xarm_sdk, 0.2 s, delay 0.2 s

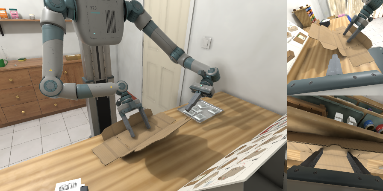R 546 -6 20, 68 9 -73, -13 99 0, 100. L 633 244 123, 10 -80 -59, -99 -5 -11, 0. Base. Camera 1107 -373 567, -74 50 -45, 55 83 2
right.set_servo_cartesian([545.7, -5.7, 20.1, -179.9, 43.3, -172.4])
right.set_gripper_position(661)
left.set_servo_cartesian([632.6, 243.6, 122.9, -169.3, -53.1, -96.0])
left.set_gripper_position(0)
base.move(0.0, 0.0, 0.0)

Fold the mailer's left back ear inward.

right.set_servo_cartesian([538.2, -44.5, 17.8, -179.5, 35.0, -170.2])
left.set_servo_cartesian([633.0, 229.3, 95.9, -142.9, -28.6, -143.0])
left.set_gripper_position(1)
